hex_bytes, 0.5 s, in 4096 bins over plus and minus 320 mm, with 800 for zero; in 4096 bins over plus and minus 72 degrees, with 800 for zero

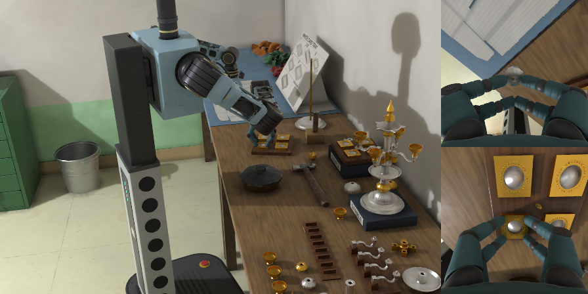R 106 928 1882, 0 100 0, 98 0 -19, 29, tips 19 -22 130, 19 23 130, -19 23 130, -19 -22 130. L 0 872 2139, 0 100 0, 81 0 -59, 17, tips 19 16 109, 19 -17 109, -19 -6 108, -19 6 108. Base. Camera 967, -3 45 89, 100 6 0

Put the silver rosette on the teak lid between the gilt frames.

80180081D800800800E038008008008008008008008008008008008007FE7FF7FE800800800F99800800800800800800800800800800800800800800800
